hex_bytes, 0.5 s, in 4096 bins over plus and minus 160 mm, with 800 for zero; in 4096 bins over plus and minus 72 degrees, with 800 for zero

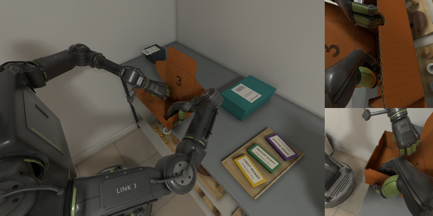R 13 573 407, -33 91 -25, -59 1 81, 18, tips 15 38 122, 21 69 125, 4 72 124, -13 73 122, -27 72 109. L -41 590 588, 20 87 44, -91 1 40, 0, tips 15 -40 124, 20 -52 124, 3 -51 125, -13 -51 121, -28 -50 109. Base. Camera 1428, -5 75 65, 100 7 0

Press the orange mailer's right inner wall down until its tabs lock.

800800800800800800FEE8018138087F97E17FA7FF7E97F98007E57FA7F97E18008027FC7FE800800800FFF8008008008008008008008008008008008008008008008007FE7FF
